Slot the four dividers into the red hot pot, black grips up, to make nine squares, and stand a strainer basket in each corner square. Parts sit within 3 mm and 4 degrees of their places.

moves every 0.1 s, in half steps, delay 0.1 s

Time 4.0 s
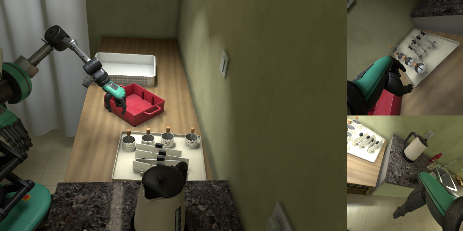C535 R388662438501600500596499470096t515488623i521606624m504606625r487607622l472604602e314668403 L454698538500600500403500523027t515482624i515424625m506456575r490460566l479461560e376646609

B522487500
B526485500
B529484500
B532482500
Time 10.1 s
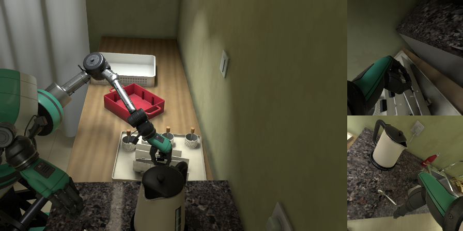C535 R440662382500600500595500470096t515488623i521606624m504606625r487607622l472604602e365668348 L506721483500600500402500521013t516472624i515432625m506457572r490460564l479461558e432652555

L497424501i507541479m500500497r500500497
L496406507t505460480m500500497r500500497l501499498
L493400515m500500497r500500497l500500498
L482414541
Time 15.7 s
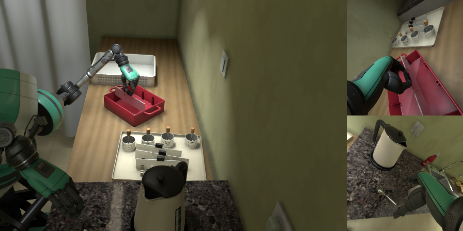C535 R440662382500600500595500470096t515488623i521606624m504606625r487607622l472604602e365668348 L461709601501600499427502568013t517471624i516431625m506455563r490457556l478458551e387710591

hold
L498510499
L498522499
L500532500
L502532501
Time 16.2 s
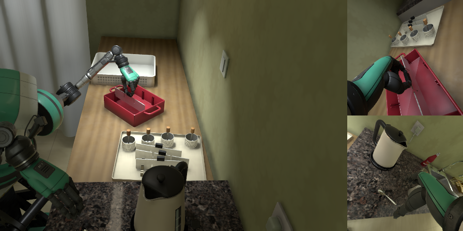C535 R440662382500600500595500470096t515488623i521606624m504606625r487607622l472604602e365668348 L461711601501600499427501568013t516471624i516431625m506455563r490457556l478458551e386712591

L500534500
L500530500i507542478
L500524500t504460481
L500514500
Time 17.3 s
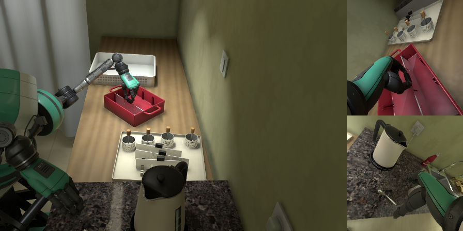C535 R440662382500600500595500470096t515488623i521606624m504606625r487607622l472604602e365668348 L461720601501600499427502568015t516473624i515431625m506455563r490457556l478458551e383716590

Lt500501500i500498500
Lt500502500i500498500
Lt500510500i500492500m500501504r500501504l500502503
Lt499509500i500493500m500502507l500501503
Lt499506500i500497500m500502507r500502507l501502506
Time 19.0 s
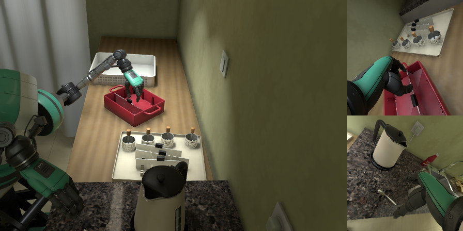C535 R440662382500600500595500470096t515488623i521606624m504606625r487607622l472604602e365668348 L469709584501600500422501562027t515482624i515424626m506457574r490460565l478460559e387711591

L550500394498478499500
L550500394498478499500e523460506
L550500394500480500500e532452504
L550502394500480500500
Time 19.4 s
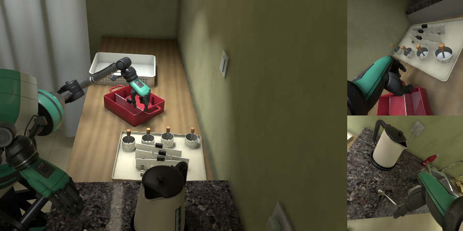C535 R440662382500600500595500470096t515488623i521606624m504606625r487607622l472604602e365668348 L479708562500600500413500549027t515482624i515424626m506457574r490460566l479461560e392706592

L550500394498478499500
L550500394499478497500
L550500394501478498500
L552500395500478500500
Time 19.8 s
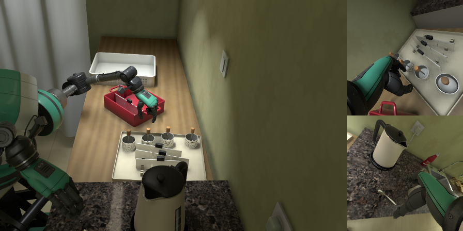C535 R440662382500600500595500470096t515488623i521606624m504606625r487607622l472604602e365668348 L489709540500600500407500536027t515482624i515424626m506457574r490460566l479461560e402694591

L552500395498478499500
L549500396499480497500
L548500398501486498500
L541502414501490498500
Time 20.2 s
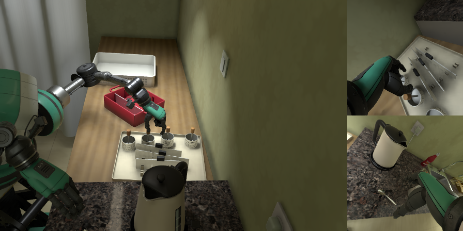C535 R440662382500600500595500470096t515488623i521606624m504606625r487607622l472604602e365668348 L499709518500600500402500521027t515482624i515424626m506457574r490460566l479461560e417677583

L531504437
L519506462e528492473
L510508482498500499500e515502488
L504506493
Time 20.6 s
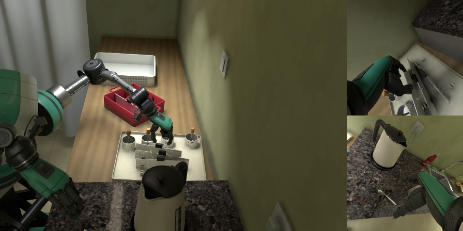C535 R440662382500600500595500470096t515488623i521606624m504606625r487607622l472604602e365668348 L506710504500600501401500517027t515482624i515424626m506457574r490460566l479461560e427668573

hold
hold
hold
hold
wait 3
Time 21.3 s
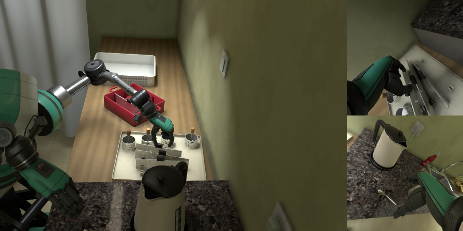C535 R440662382500600500595500470096t515488623i521606624m504606625r487607622l472604602e365668348 L507711503500600500401500517027t515482624i515424626m506457574r490460566l479461560e427668572

L502518501
L503536499
L502544501
L502538501t500497500i500503500
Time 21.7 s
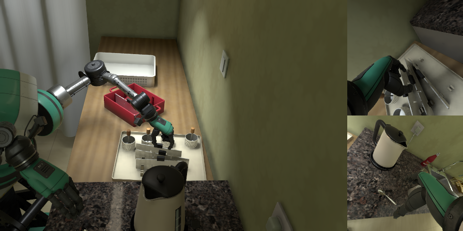C535 R440662382500600500595500470096t515488623i521606624m504606625r487607622l472604602e365668348 L507716502500600500401500517027t515482624i515424626m506457574r490460566l479461560e428669572

L500530500t500495500i500505500
L500522500i500505500
Lt500496500i500506500
Lt500496500i500506500
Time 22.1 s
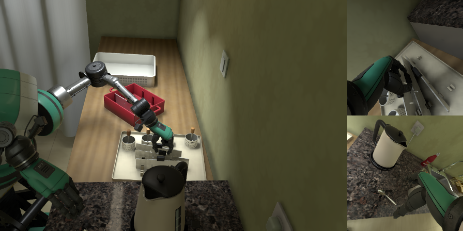C535 R440662382500600500595500470096t515488623i521606624m504606625r487607622l472604602e365668348 L507722502500600500401500517021t515478624i515428626m506457574r490460566l479461560e428671572

Lt500496500i500506500
Lt500496500i500506500
Lt501485496i502516495m500500499r500500499l500500499
Lt503469489i505531487m500500497r500500497l500500497
L498498499t505457480i508541478l501500497
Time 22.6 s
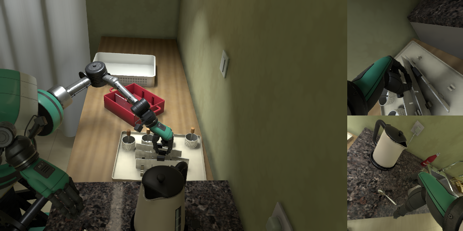C535 R440662382500600500595500470096t515488623i521606624m504606625r487607622l472604602e365668348 L507722502500600500401500517015t515475625i515434626m506457573r490460565l479461559e428671572

L498484499m500500497r500500497
L500464500t505457479i508541478m500500497r500500497l501499497
L499438502m500500497
L496418505t505458480m500500497r500500497
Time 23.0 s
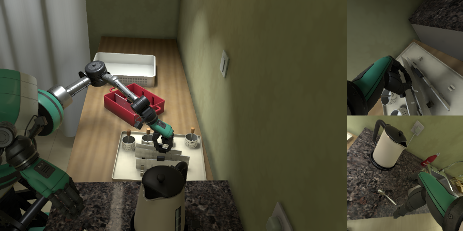C535 R440662382500600500595500470096t515488623i521606624m504606625r487607622l472604602e365668348 L507717503500600500401500517013t516473624i515433625m506457569r490460562l479460555e428670572

L491404520i508543477m500500497r500499497l500500498
L484404541
L477426570500504500500t504460481i509543477m500500497r500499497l500500498e468516534
L472452592500508500500
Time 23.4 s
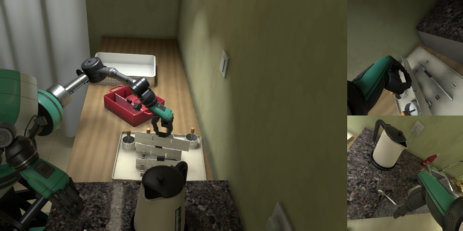C535 R440662382500600500595500470096t515488623i521606624m504606625r487607622l472604602e365668348 L505698508500600500402500518013t516472624i516433625m506457566r490459558l479460553e425666574

L467478607502514501500
L464492610502520501500m500499498r499499499l500499499
L464498610502522501500
L466500611499522502500
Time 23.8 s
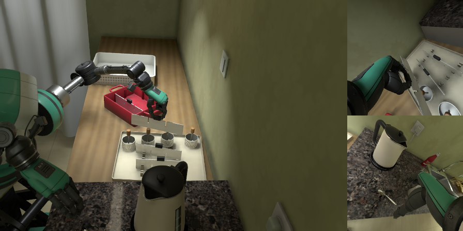C535 R440662382500600500595500470096t515488623i521606624m504606625r487607622l472604602e365668348 L498694531501600500404501529013t515473624i515433625m506456563r490458557l479459552e414676584

L466500611499522502500m500499500r500498499l500499499
L466500611502522501500
L466498611502522501500
L464498610502522501500
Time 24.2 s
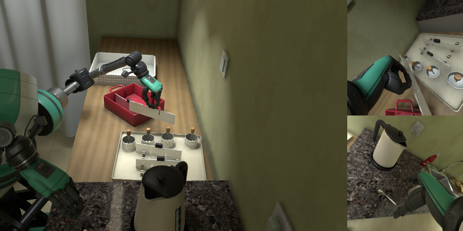C535 R440662382500600500595500470096t515488623i521606624m504606625r487607622l472604602e365668348 L491694554501600500410501544014t515473624i515433625m506455563r490457556l478458551e405689590

L464498608502522501500
L466500609501522503500
L466498611501522503500
L466498611502520501500e495496503
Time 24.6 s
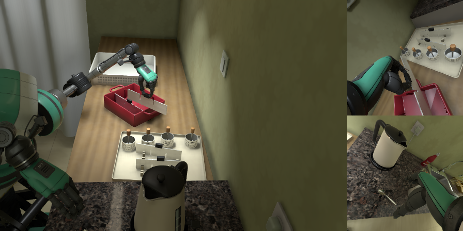C535 R440662382500600500595500470096t515488623i521606624m504606625r487607622l472604602e365668348 L484694577500600499418500558014t515473624i515433625m506455563r490457556l478458550e401696591

L466500611502518501500e497488501
L466502609502516501500
L467506605502510501500
L470512598
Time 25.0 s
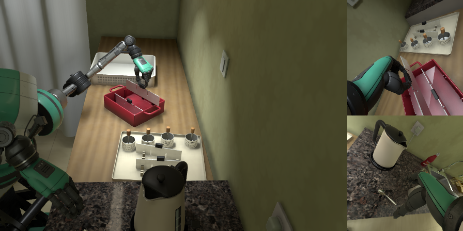C535 R440662382500600500595500470096t515488623i521606624m504606625r487607622l472604602e365668348 L477695600501600499426501567014t515473624i515433625m506455563r490457556l478458550e400695591

L478518573
L486520544
L493516521
L497510508
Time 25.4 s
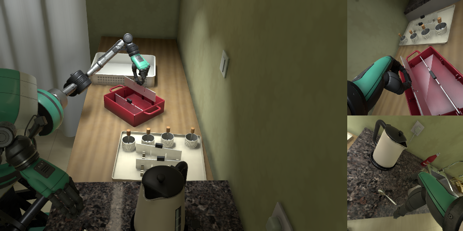C535 R440662382500600500595500470096t515488623i521606624m504606625r487607622l472604602e365668348 L473699613500600499426501568014t515473624i515433625m506455563r490457556l478458550e401694591

L502506501
hold
L500498500
hold
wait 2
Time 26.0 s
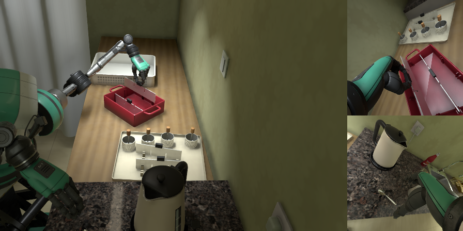C535 R440662382500600500595500470096t515488623i521606624m504606625r487607622l472604602e365668348 L473700614500600500426500568014t515473624i515433625m506455563r490457556l478458550e401694591

hold
hold
Lt503460481
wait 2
L498502499500502500500
L498506499498504499500
